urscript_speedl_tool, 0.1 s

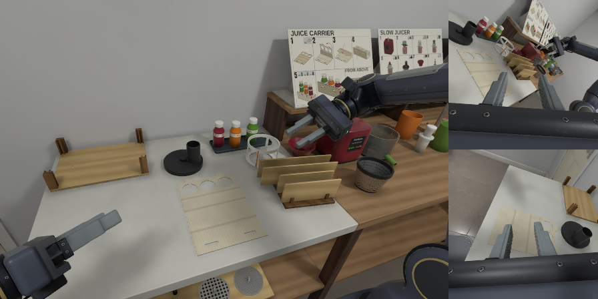R 196 312 530, -83 47 -30, -48 -34 81, 32. L -172 316 257, 60 10 79, 65 -63 -42, 46. Base. Camera 569, 3 56 83, 100 -5 0

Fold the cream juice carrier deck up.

speedl(in_tool([-0.035, 0.075, 0.090, 0.42, -0.26, -0.49]), a=5) # right
rq_move(181) # right
speedl(in_tool([-0.019, -0.017, 0.009, 0.23, -0.06, -0.59]), a=5) # left
rq_move(149) # left
set_base([0.000, 0.000, 0.00])
